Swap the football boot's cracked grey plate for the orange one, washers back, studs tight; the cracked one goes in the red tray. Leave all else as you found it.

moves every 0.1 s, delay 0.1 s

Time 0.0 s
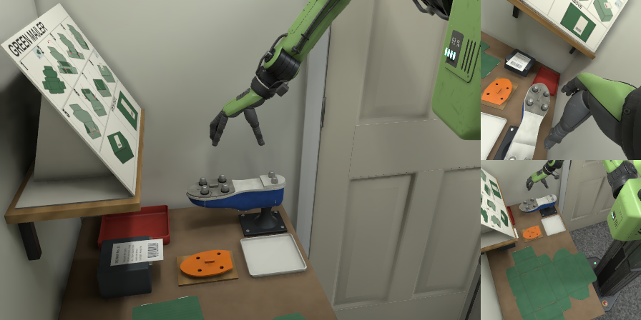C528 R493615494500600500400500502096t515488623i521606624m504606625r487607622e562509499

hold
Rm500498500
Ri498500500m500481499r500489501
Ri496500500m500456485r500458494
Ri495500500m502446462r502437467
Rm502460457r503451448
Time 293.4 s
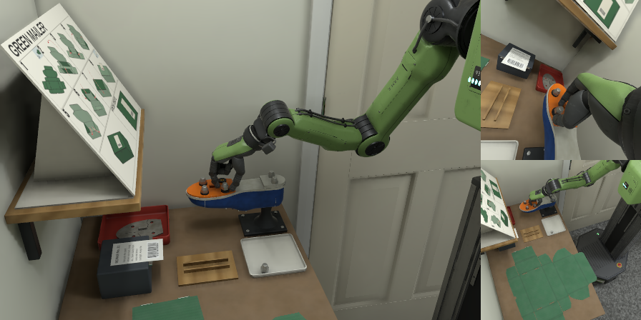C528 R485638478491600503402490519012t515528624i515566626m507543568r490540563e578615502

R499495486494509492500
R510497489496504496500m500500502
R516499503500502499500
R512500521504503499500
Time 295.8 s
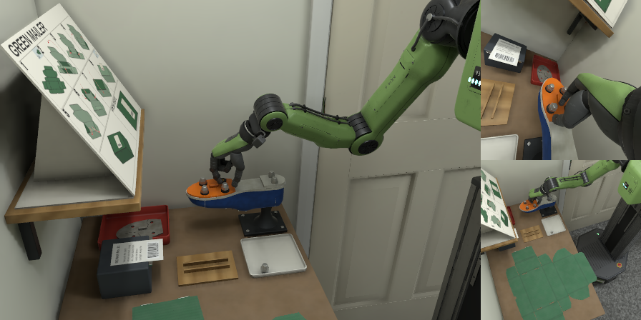C528 R485637483502600503405501533010t516528624i515564624m506543574r490540566e572613501

R501500471495496502500
R519500477496497502500t510504500
R524501496500499500500t508505500
R516500519504503499500t502501500
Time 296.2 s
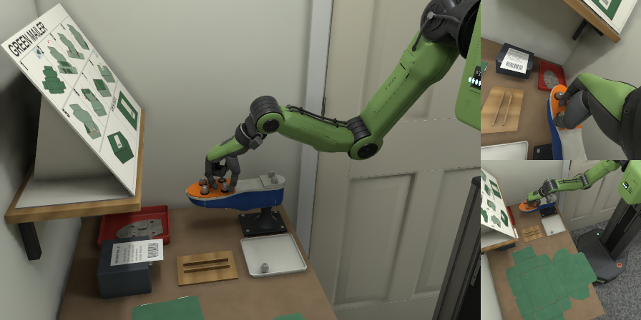C528 R485637474499600497404500529012t514527625i515565625m506543574r490540566e573614496

R499500528505505498500t499500500
R482503525504504497500
R475501504500500499500
R483500480496497501500
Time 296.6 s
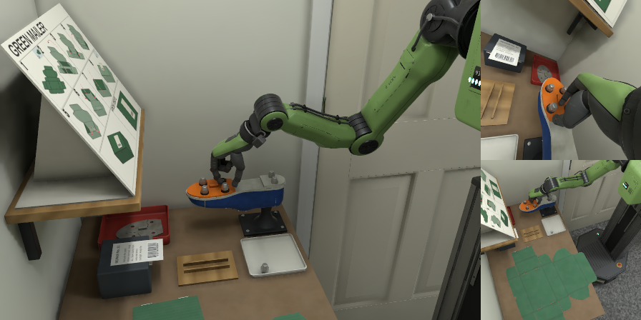C528 R485637483501600503405500533010t515528624i515563625m506543574r490540566e572613501

R501501472495496502500
R520500477496497502500t511503500
R524501496499500501500t510505500i500501500
R516500519503503499500t502501500
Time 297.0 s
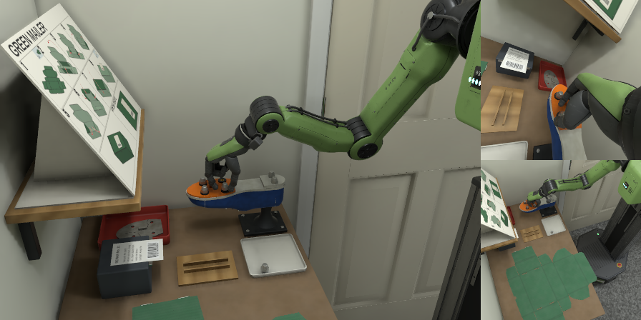C528 R485637474500600498404501528012t513527624i515565625m506543574r490540566e573614496

R498500528505504498500
R482503525505504497500
R476502506500501499500t499500500i499496499
R483500482496497501500i499503501
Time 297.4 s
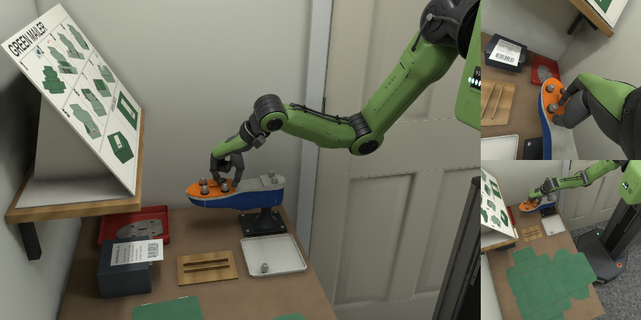C528 R485637482501600503405500532010t516528624i516562624m506543574r490540566e572613501

R500500471495496502500i499504501
R519500476496497502500t510504500
R524501496499499500500t508505500i500501500
R517500520504503499500t502501500
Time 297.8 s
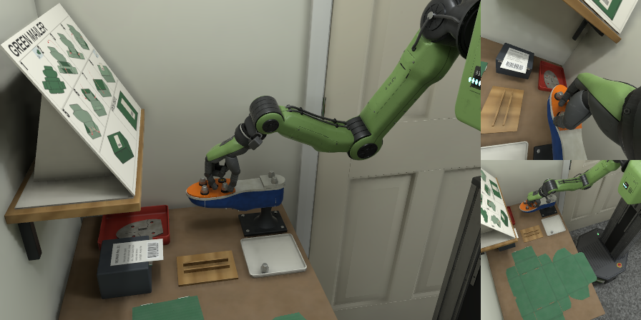C528 R485637474500600497404500528012t514527624i515565625m506543574r490540566e573614496

R499500528505504498500t499500500
R482503524504504497500i499495499
R474501504500501500500
R482500481496497501500
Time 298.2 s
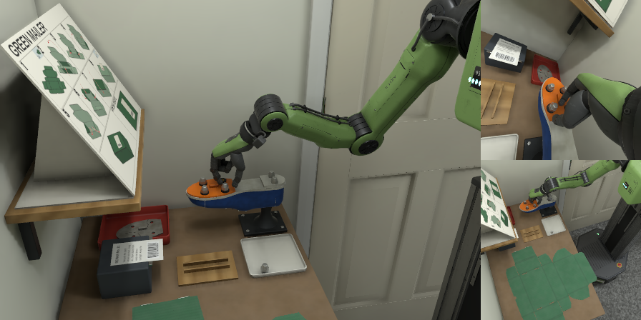C528 R485637482501600503405501532010t515528624i516563625m506543574r490540566e572613501

R501501472495496502500i499503501
R520501477496497502500t511503501
R525502496499499500500t511505500
R516500519503503499500t502502500
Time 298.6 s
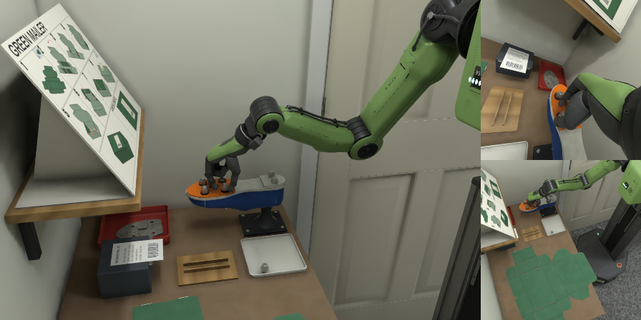C528 R485637474500600497404500528012t514527624i515565625m506543574r490540566e573614496

R498500528505505498500t499500500
R482502525505504497500
R476501506501501500500i500496499
R483500482496497501500
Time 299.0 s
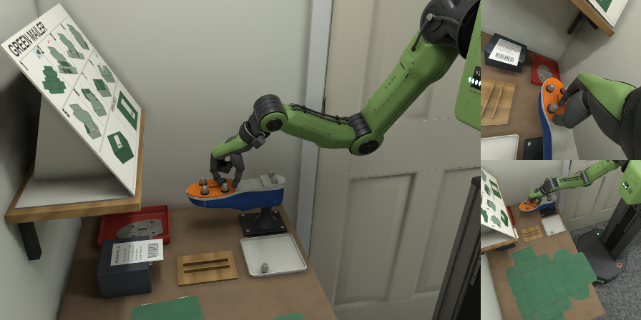C528 R485637482501600503405500532009t515528624i515562625m506543574r490540566e572613501

R500501471495496501500i499505501
R519501476496497502500t509503500
R525501496499499501500t509505500
R517500519503503499500t502502500i500501500
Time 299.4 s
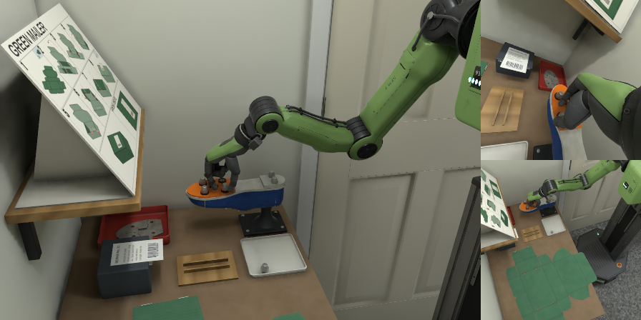C528 R485637474500600498404501528013t514527625i515566625m506543574r490540566e573614496

R498500528505505498500i500499500
R481503525505504497500t499500500
R475502505501501499500
R483500480496497501500
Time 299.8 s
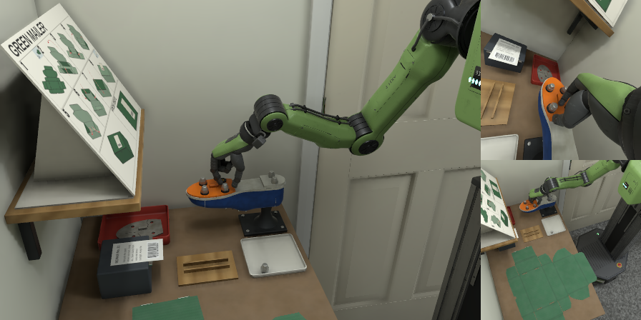C528 R485637483501600503405500532009t516528625i516562625m506543574r490540566e572613501

R500501471495496502500i499506501
R519501477496497502500i499505501
R524502496499500500500t509505500i500502500
R517500519503503499500t502501500
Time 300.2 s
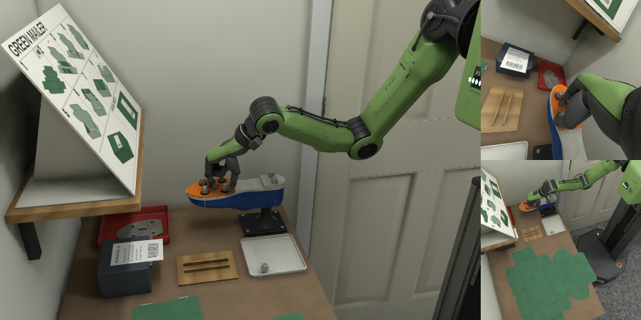C528 R485637474500600498404500528012t514527625i515566625m506543574r490540566e573614496

R499500528505504499500i500499500
R482503524505503497500t499500500
R476501506501501499500i500495499
R486500483497498501500i499503501
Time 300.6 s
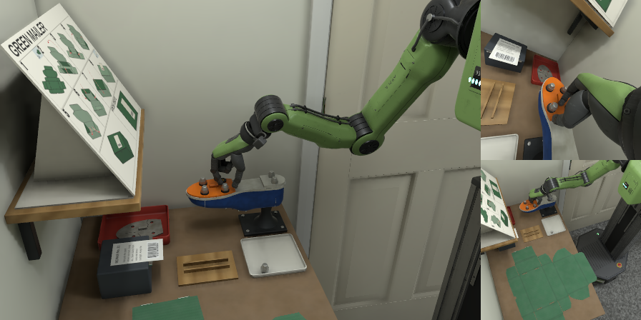C528 R485638482501600503405500532009t516528625i516562625m506543574r490540566e573613501

R496501476496497501500i499507502
R499501485497498501500i499506501
Rt507505500i500502500
R499501500
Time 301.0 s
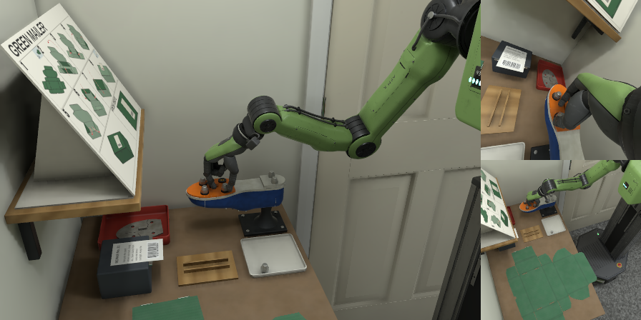C528 R482637476500600499404501529013t514526625i515566626m506543574r490540566e570613496

Rt500500499
R507500496t499499500
R519500490498499501500
R523500498500500501500
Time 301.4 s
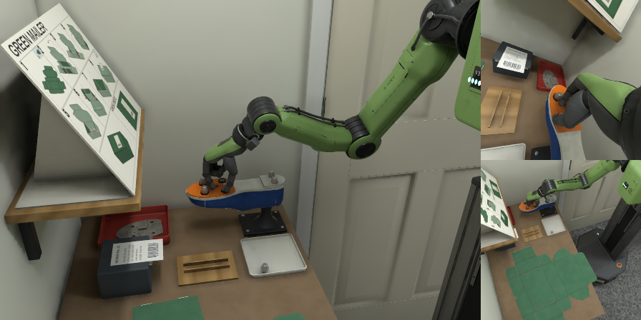C528 R483638476500600498404501529011t516528624i515566626m506543574r490540566e571614496

R515499518504502499500
R497500527505504498500
R481504525504504497500i499495499
R476502506500501499500i500495499
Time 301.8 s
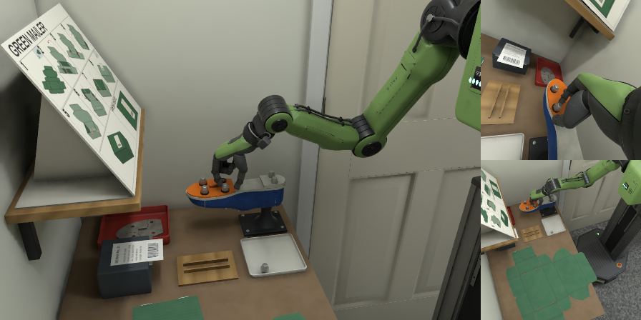C528 R487637480500600502405500531014t515527625i515569626m506543574r490540566e575614501

R483500482497497501500
R499501471495496501500i498508502
R518501477496497501500t508504500i498506501
R524502497499500500500t506505499i499502500
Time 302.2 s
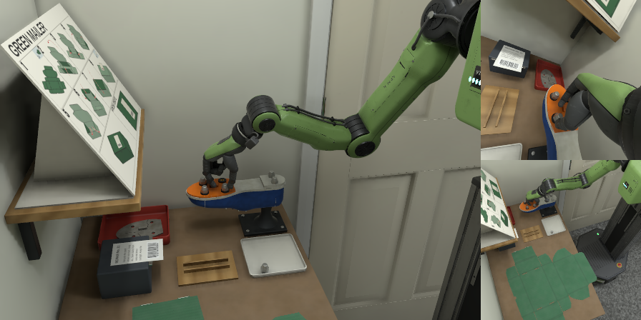C528 R482637476500600498404501529015t511524625i515564625m506543574r490540566e571613496

R517500520503503500500t501502500
R499500528505504499500i500499500
R482503524505503497500t499500500i499494499
R474501504500501499500i500496500
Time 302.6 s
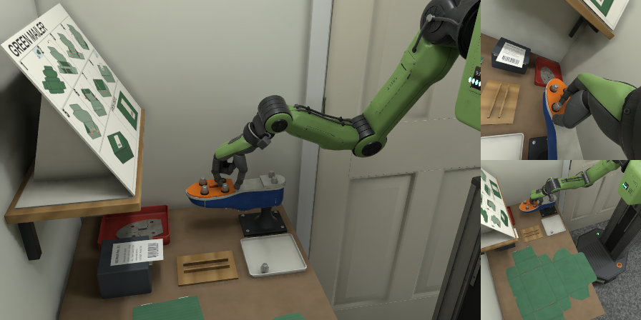C528 R488638480500600502405500531013t515528625i515569626m506543574r490540566e575614501

R482500480496498501500
R499501471495496502500i499508502
R519502477496496502500t509502500i499507501
R524502496499499500500t509504500i500502500
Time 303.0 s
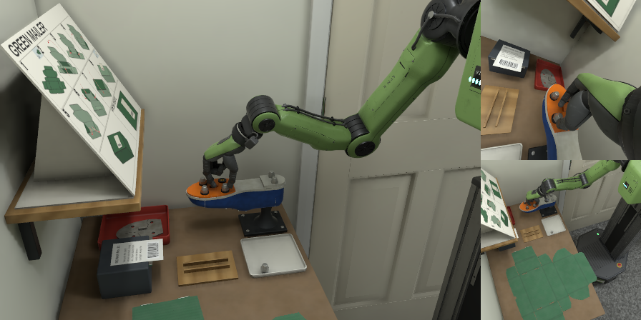C528 R482637476500600498404500529014t508524624i515564625m506543574r490540566e571613496

R517500519503503499500t502501500
R498499527505504498500i500499500
R481502525505504497500t499500500i499493499
R475501505500501500500
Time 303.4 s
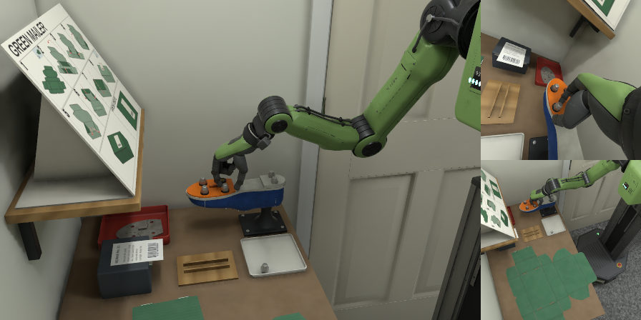C528 R488638480501600502405500531014t516528624i515570626m506543574r490540566e575614501

R483501482496498501500i498505501
R499502472495496501500i498510502
R518501476496496502500i498507501
R524501496499499501500t507505500i500502500
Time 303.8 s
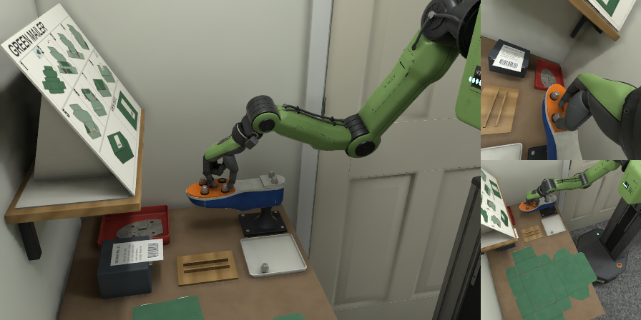C528 R482638476500600499404501529015t510524624i515564625m506543574r490540566e571613496

R517500519503503499500t501502500
R499500528505505498500i500499500
R481503524505504497500t499500500i499494499
R474501504500501499500
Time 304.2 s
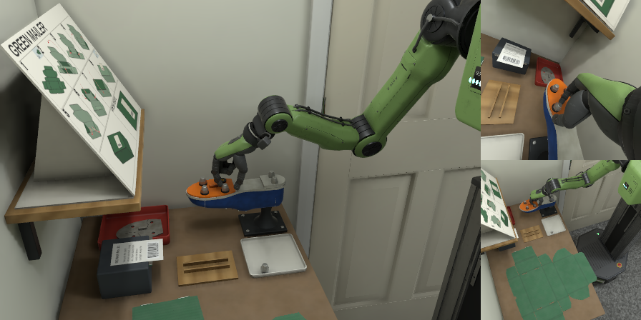C528 R488638480500600502405500531013t516528624i515569626m506543574r490540566e575614501

R482500481496497501500i499504501
R499501471495496502500t501500500i498510503
R519502476496497502500t510502501
R524502496499499500500t509505500i500502501
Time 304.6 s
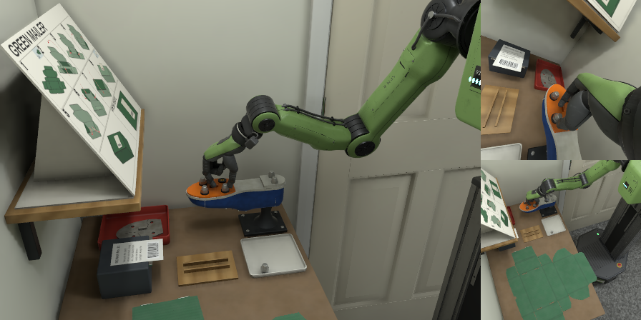C528 R482637476500600499404501529015t508524624i515565625m506543574r490540566e571613496

R517500519504503499500t502502500
R498499528505505498500i500499500
R481502526505504497500t499499500i499495498
R475500507500501500500i499495498
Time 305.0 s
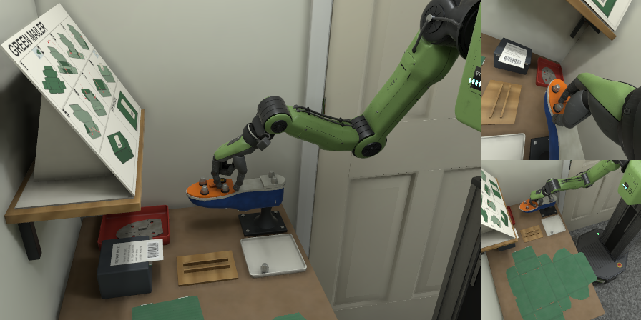C528 R487638479501600502405500531013t516528625i516570627m506543574r490540566e575614501

R483500483496498502500
R500502472495496502500i497508502
R518501476496496501500t508504500i498506502
R524502495499499500500t508504500i499502501
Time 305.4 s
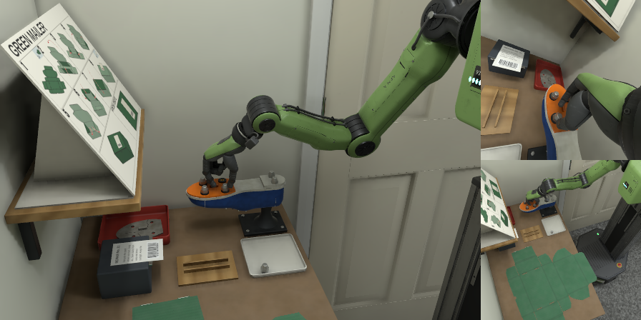C528 R482637477500600499404500529014t508524624i515564625m506543574r490540566e571613497

R516500518503503499500t502501500i501500500
R499500528505505498500i500499500
R482502526505504497500t499500500i499494499
R475501505500501500500
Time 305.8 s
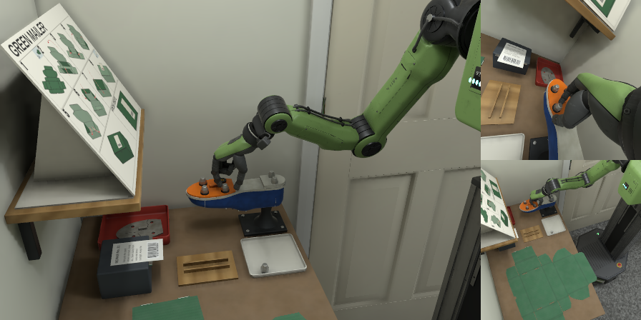C528 R488638480501600502405500531013t516528624i516569626m506543574r490540566e575614501

R482500481496497501500
R499502471495496501500i498510502
R518502476496497502500t509503500i499507501
R524502495499499501500t508504500i500502500
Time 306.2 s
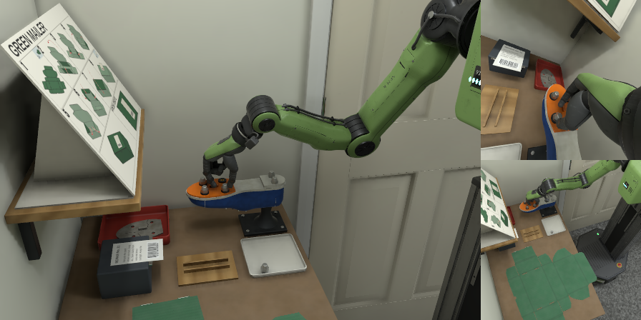C528 R482637476500600499404501529014t509525624i515564625m506543574r490540566e571613496

R517499519503503499500t502501500
R498499528505505498500i500499500
R481504524505504497500t499500500i499495499
R474501504500500499500t499500500i499495499
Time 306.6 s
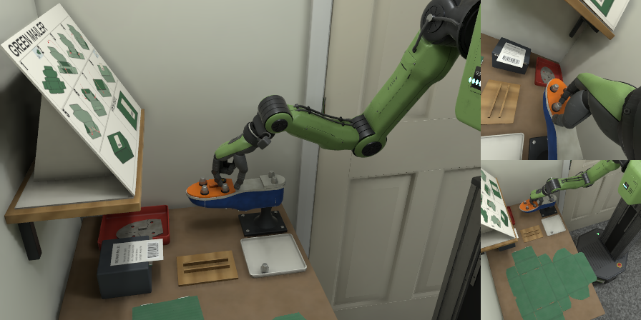C528 R488638480500600502405500531013t516528624i515569626m506543574r490540566e575614501

R483500481496497501500i499504501
R500501472495496502500i498509503
R518501477496497502500t509503501i499506502
R524502496499500500500t509504500i500502500
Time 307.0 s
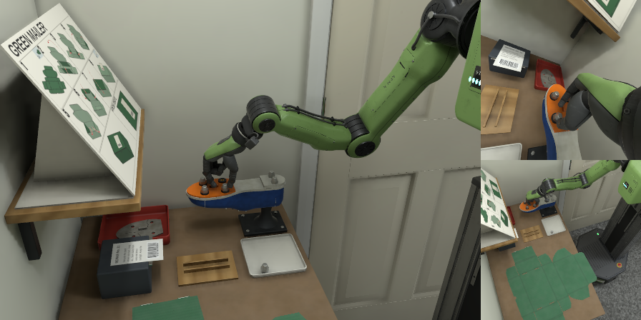C528 R482637476500600499404500529014t508525624i515564625m506543574r490540566e571613496

R517500519503503499500t502501500
R498500527505504498500
R481503524504504497500t499499500i499495499
R475501504500501499500i500495500
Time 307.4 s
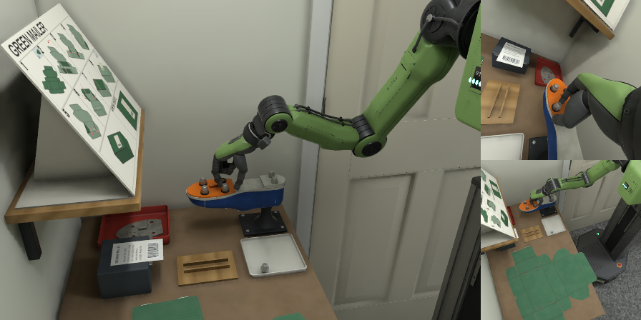C528 R488638480501600502405500531013t516528625i515569626m506543574r490540566e575614501

R483500481497497501500i499504502
R495502473495496502500t500501500i498508503
R505502481t509504500i499506501
R509502497t509506500i500502500
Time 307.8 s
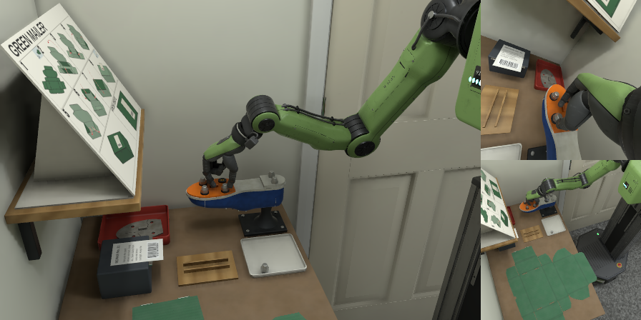C528 R482637477500600499404500529015t509523625i515564626m506543574r490540566e570613496

R508500509502501499500t502502500
R506499512502501499500t499500500
R502500506501501500500
hold
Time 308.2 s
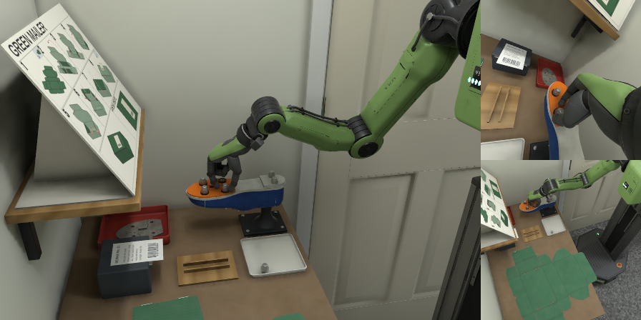C528 R485638478500600500405500530011t516529625i515566626m506543574r490540566e573614498

hold
hold
hold
hold
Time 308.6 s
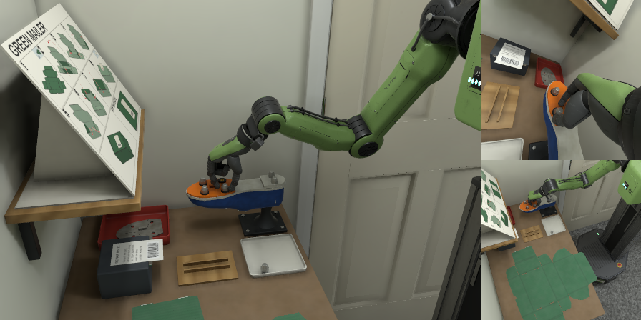C528 R485638478500600500405500530011t515528625i515566626m506543574r490540566e573614499

hold
R500496500
R500491500500501500500
R500485500500502500500
